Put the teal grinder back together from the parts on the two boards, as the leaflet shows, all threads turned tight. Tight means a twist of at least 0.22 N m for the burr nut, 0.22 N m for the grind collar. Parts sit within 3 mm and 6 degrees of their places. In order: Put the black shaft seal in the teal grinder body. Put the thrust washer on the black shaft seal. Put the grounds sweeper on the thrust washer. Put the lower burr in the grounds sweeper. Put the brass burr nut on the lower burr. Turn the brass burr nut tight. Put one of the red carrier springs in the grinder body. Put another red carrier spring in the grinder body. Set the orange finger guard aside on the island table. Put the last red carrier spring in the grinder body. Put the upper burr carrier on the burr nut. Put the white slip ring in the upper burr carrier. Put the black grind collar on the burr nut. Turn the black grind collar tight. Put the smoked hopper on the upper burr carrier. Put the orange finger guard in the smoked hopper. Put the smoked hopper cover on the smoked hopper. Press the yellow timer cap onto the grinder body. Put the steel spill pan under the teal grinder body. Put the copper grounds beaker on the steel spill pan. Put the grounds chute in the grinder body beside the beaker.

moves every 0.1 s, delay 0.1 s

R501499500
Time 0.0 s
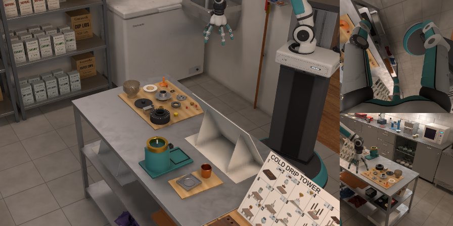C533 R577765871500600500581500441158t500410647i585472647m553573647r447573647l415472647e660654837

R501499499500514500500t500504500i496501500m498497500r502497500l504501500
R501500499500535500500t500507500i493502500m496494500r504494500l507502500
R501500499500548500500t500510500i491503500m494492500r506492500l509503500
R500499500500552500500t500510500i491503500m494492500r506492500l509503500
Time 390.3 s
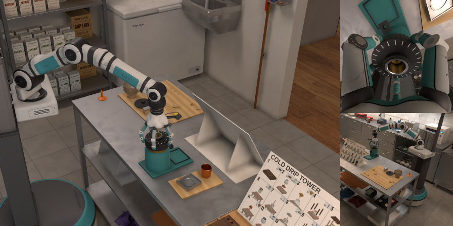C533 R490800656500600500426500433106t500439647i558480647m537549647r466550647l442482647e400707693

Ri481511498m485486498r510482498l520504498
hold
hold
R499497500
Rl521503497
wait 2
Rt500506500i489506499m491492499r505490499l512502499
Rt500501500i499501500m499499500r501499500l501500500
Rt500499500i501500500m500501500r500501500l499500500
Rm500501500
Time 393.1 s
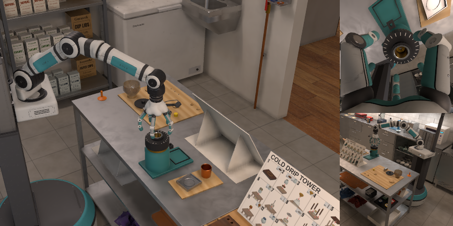C533 R488785661500600500425500434121t500431647i565479647m540555647r460555647l435479647e396699697

R483492563500498500500
R482496566500498500500
R482499566500498500500
R482501565501498500500
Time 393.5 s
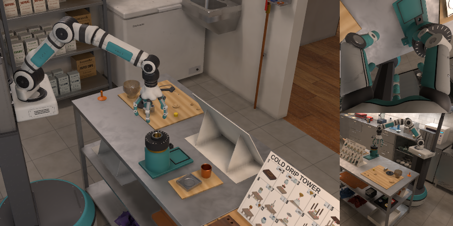C533 R482781688500600500427500431121t500431647i565479647m540555647r460555647l435479647e387687710

R483504565501497501500
R483505565501497501500
R483506565501497500500
R482507565501497500500
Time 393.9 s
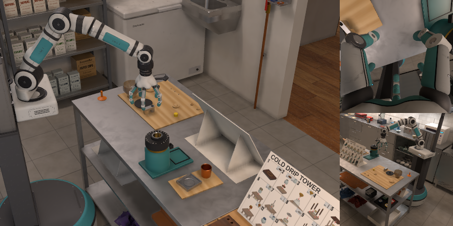C533 R474783716500600500430500429121t500431647i565479647m540555647r460555647l435479647e380681720

R482508565500497500500
R483509564500497500500
R483510564501497500500
R483511564501497500500
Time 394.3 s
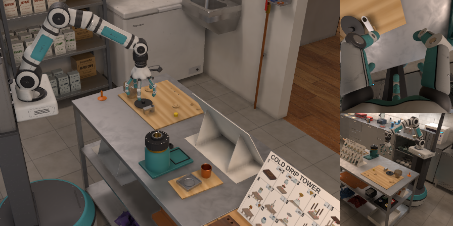C533 R467787745500600499433499425121t500431647i565479647m540555647r459555647l435479647e376679730

R483511564501497500500
R483512563501497500500
R483513563501498500500
R483514563501498500500
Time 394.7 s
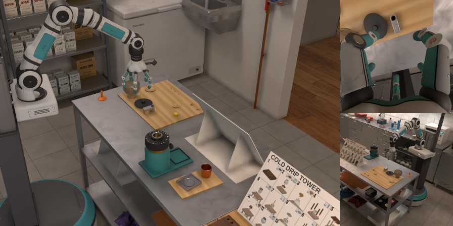C533 R459792774500600499437500423121t500431647i565479647m540555647r459555647l435479647e376681740

R484515562501498500500
R484516560501498500500
R485516555501498500500
R487516547
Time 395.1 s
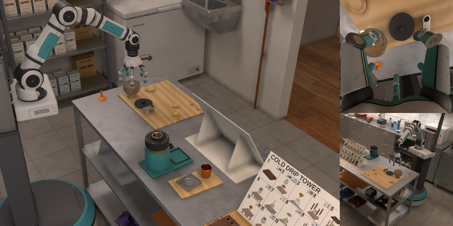C533 R452800802500600499439499421121t500431647i565479647m540555647r459555647l435479647e378686753

R490515536501499500500
R493513525
R496510514
R498507505
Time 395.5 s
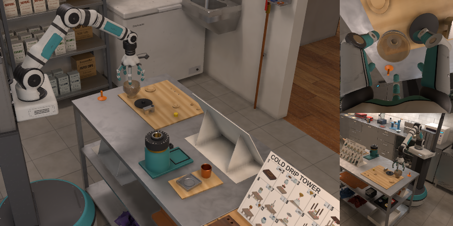C533 R448807819500600499440499420121t500431647i565479647m540555647r459555647l435479647e380693762

hold
R499499499
hold
hold
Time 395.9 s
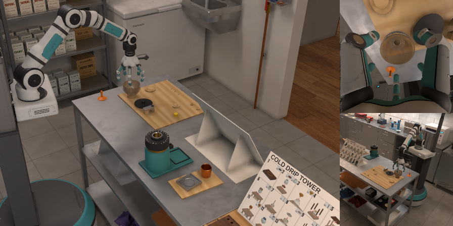C533 R447809821500600500440500420121t500431647i565479647m540555647r459555647l435479647e380694764

hold
R500499498
R500500497
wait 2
R500499499
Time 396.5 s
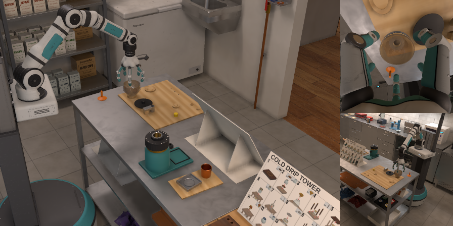C533 R447809820500600500440500420121t500431647i565479647m540555647r459555647l435479647e380694763

hold
Rt500502500i499500500m500499500r501500500l501500500
R500504498t500503500i497501500m498498500r502498500l503501500
R500510497t500507500i492503500m495493500r505493500l508503500
R500516497t500499500i499500500m500500499r499500500l501500500
R500518498t500499500m501501500r499501500
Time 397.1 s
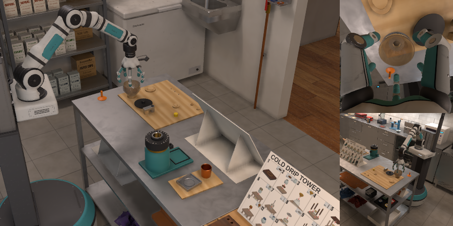C533 R448811820500600500440500420115t500434647i562480647m538553647r461553647l438480647e381695764

R500516499
R499513499
R499509499i501500500
R499506499
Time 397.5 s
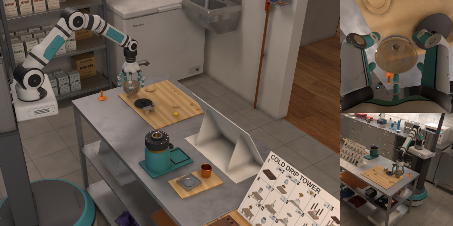C533 R448819820500600500440500420118t500433647i563479647m539554647r461554647l437480647e383698766

hold
hold
Rt500502500i499500500m499499500r501500500l501500500
Rt500505500i496501500m497496500r503497500l504501500
Rt500508500i492503500m495494500r505494500l508503500
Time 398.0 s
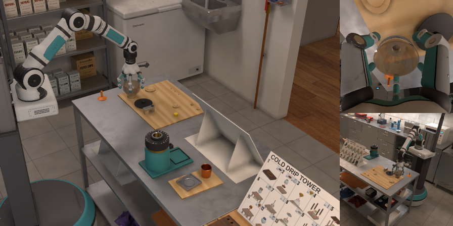C533 R448821820500600500440500420117t500434647i563479647m539554647r461554647l437479647e384699766

Rt500510500i490503500m494492500r506491500l510503500
Rt500508500i489504500m493491500r506491500l511504500
Rt500506500i495502500m497496500r502496500l505502500
Rt500498500i495502500m497496500r503496500l505502500
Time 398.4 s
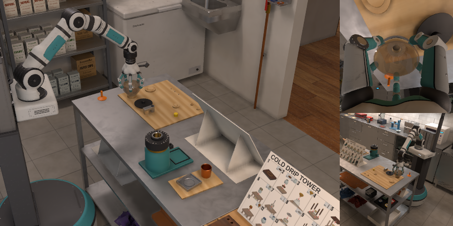C533 R448821820500600500440500420100t500442647i555482647m534547647r466547647l445482647e384699766

Rt500502500i489504499m494491499r507490499l511503499
Rt500507498i483505497m490485497r511485497l518505497
Rt500510499i482506497m489485497r511485497l519506497
Ri482507497l519507497
R500499499t500510499
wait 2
R499493499
R499487499
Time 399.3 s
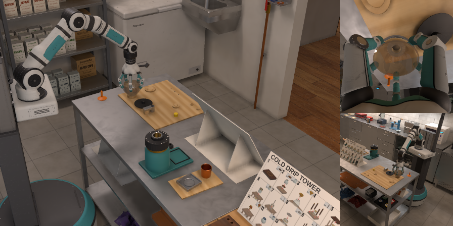C533 R448821820500600500440500420097t500442647i554482647m533545646r467545647l446482647e384699766

R499481498
R499478495
R499476484
R499475471
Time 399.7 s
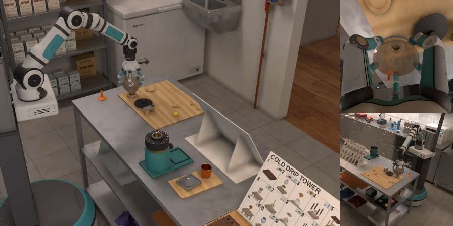C533 R448814819500600500440500420097t500442647i554482647m533545646r467545647l446482647e382695764

R498473456
R498472446
R498473440i482506497l519505497
R497474437
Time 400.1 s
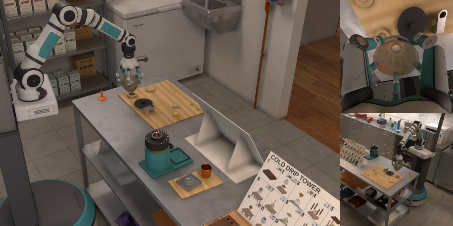C533 R447803802500600500440501420097t500442647i554482647m533545646r467545647l446482647e376685753

R497475436
R497476436
R497477436
R497478436
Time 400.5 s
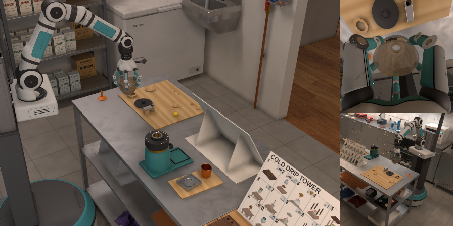C533 R446792775500600501440501420097t500442647i554482647m533545646r467545647l446481647e367676738

R498478435
R497478435
R497479435i482505497r509486498
R498479435
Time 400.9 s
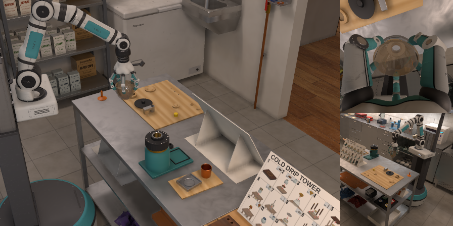C533 R445783747500600501440501420097t500442647i554482647m533545646r467545647l446481647e358671728

R498479435
R497479435
R497481439
R498482446
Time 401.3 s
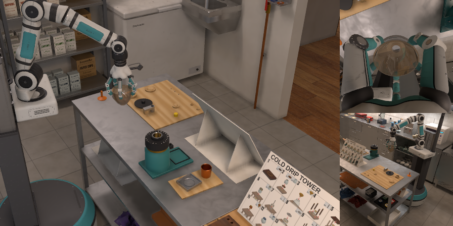C533 R444774719500600501440501420097t500442647i553481647m533545646r467545647l446481647e352669722

R499485456
R499488465
R499491476
R499495486
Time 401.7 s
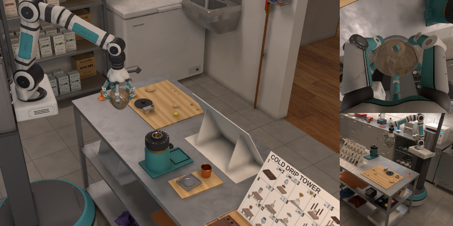C533 R444768699500600501440501420097t500442647i553481647m533545646r467545647l446481647e350669718

R499497494
hold
hold
hold
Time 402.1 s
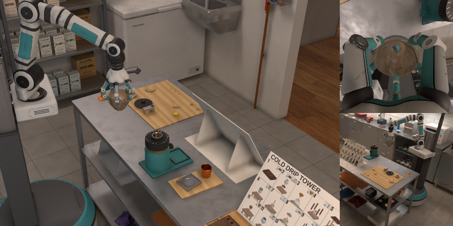C533 R444766696500600500440500420097t500442647i553481647m533545646r467545647l446481647e351669718

hold
hold
R499500501
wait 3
B500498501
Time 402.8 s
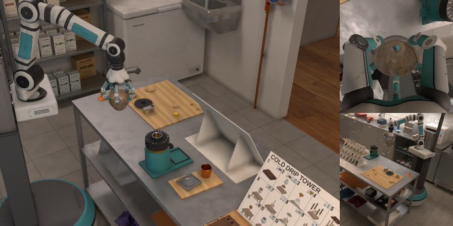C533 R444767696500600500440500420097t500442647i553481647m533545646r467545647l446481647e350669718

B500491504
Ri481504497m490486498l520505497 B500481509
B500470513
B500461517
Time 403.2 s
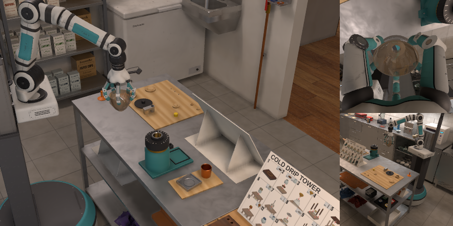C533 R446766694500600500442500419097t500442647i553481647m533545646r467545647l446481647e352669715

B500453521
B500446525
B501441527
B501437529
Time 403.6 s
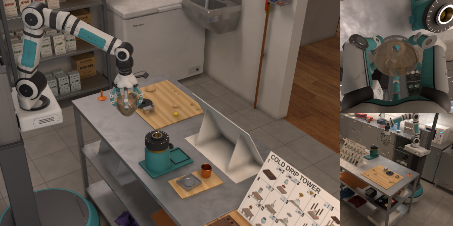C533 R455766682500600500448500415097t500442647i553481647m533544647r467545647l446481647e360669698

B501434530
B501433530
B501433530
B501435530
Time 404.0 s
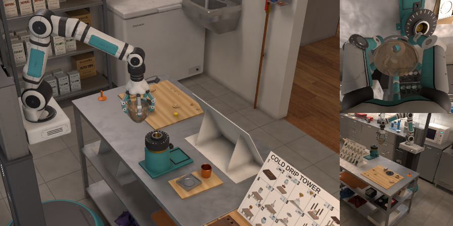C533 R470766668500600500455500410097t500442647i553481647m533544647r467545647l446481647e373669676

B501439528
B500445525
B500451523
B500458519
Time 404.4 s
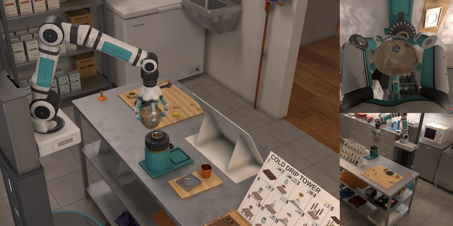C533 R484767657500600500463500407097t500442647i553481647m533544647r467545647l446481647e387669656

B500467515
B500477511
Rm491487498r509486498l520504497 B500487506
hold
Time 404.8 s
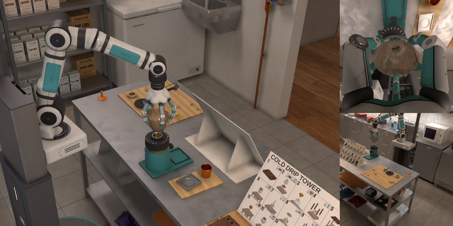C533 R491767652500600500467500406097t500442647i553481647m533544647r467545647l446481647e395669646

hold
hold
hold
hold
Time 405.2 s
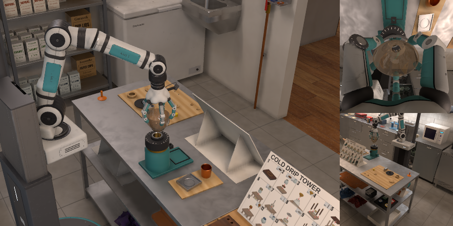C533 R491766652500600500467500406097t500441646i553481647m533544647r467544647l446481647e396669645

R499503502
R497507506
R497511508
R497513508
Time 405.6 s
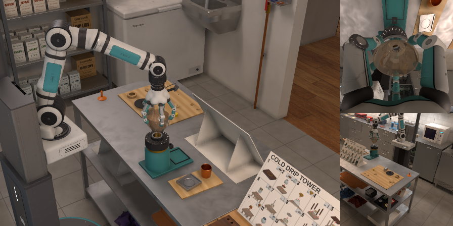C533 R491769654500600500467500406097t500441646i553481647m533544647r467544647l446481647e396669645

R497512505
R499508501
R499504499
hold
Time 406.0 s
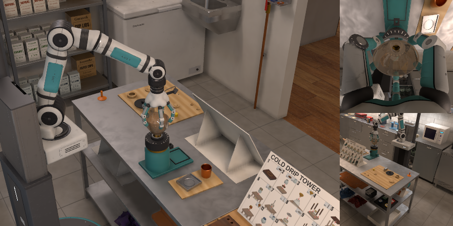C533 R490774656500600500467500406097t500441646i553481647m533544647r467544647l446481647e398669646

hold
hold
R499501499
R499504499
R499508499
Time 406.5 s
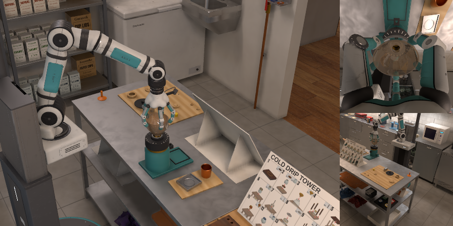C533 R490774656500600500467500406097t500441646i553481647m533544647r467544647l446481647e398669646

R500510499
R500508499
R499505499
R499502499
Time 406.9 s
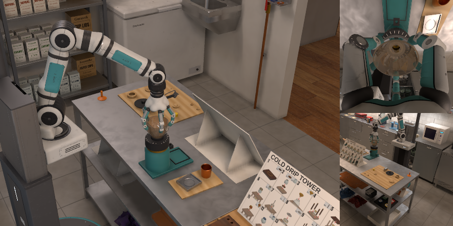C533 R490778655500600500467500406097t500441646i553481647m533544647r467544647l446481647e400670646

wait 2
Rt500505500i490502499m496494499r504493499l510502499
Rt500501500i500500501m500500501r500500501l500500501
Rt500499500i501500500m500501500r500501500l499500500
Rm500501500r500501500
Rt500499500i500500499m500500499
Rt500499500i501500500m501501500r499501500l499500500
Rt500496500i504498500m503503500r497503500l496498500
Ri504498500
Rt500498500i503499500m502503500r498503500l497499500
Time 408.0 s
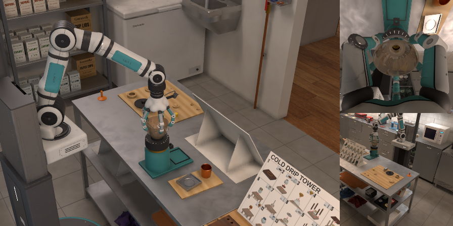C533 R490779655500600500467500406103t500438647i556480647m535547647r465547647l443480647e400670646

Ri502501500m501503500r499503500l499501500
R499496500t500501500
R499490500
R499483500
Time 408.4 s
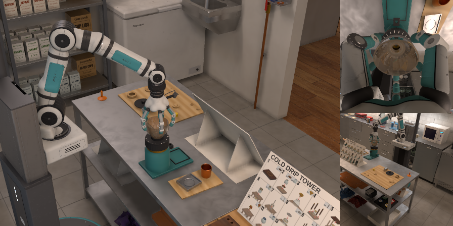C533 R490778655500600500467500406110t500436647i559480647m537550647r463551647l440480647e400670646

R499477501
R495476509t500504500i497502500m498497500r502498500l503501500
R488480521500499500500t500507500i494503500m496495500r504495500l506503500
R480487536500498500500t500510500i491503500m494492500r506492500l509504500
